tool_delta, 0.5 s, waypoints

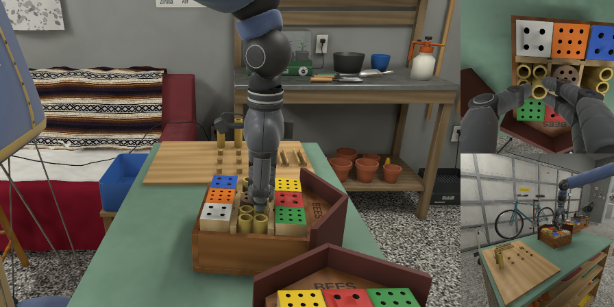R 57 343 616, -1 100 3, 11 -3 99, 15, tips 0 -19 176, 15 17 177, -15 19 178. Base. Camera 1319, 0 38 92, 100 0 0

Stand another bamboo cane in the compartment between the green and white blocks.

R500500499501500500515t500491500i500509500m500507500 B500500500
